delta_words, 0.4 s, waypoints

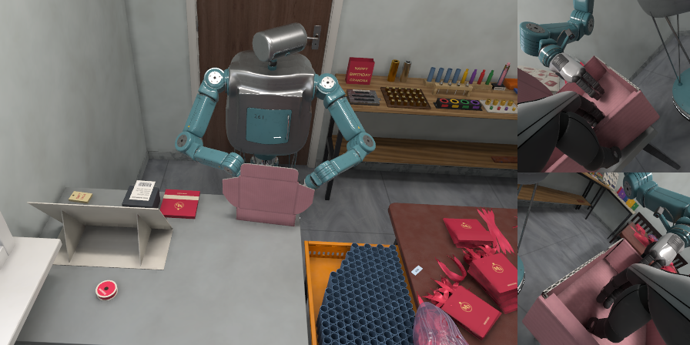R 56 1244 1311, 0 100 0, 100 0 1, 27, tips 16 25 123, 21 66 124, 4 67 125. L 203 1230 1276, -1 100 0, 99 1 -10, 36, tips 16 -23 124, 21 -73 125, 4 -74 125. Base. Camera 2041, 3 64 77, 100 -5 0

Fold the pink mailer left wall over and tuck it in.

R left 1 down 11 away 1 tipaway 0 close 15t500505500i500499500m500500500 L right 6 down 3 cw 1 tipright 1 close 10t500496499i500507499m500504499 B500500500
